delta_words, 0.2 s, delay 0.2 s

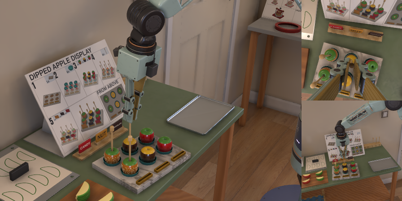R -42 754 1329, -12 99 9, 55 -1 83, 12. Base. Camera 918, 1 47 88, 100 -3 0

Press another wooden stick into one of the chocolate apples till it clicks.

R down 14 away 1 close 12 B500500500
